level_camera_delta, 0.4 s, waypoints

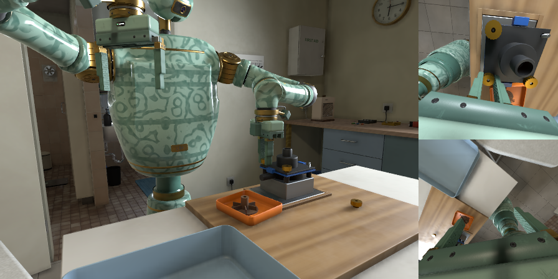R -154 -28 519, 0 100 0, -97 0 23, 110. L 165 192 746, -1 100 0, 35 0 -94, 22. Base. Camera 309, 0 17 99, 100 2 0

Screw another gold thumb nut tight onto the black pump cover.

R500500500 L500500501500467500515 B500500500
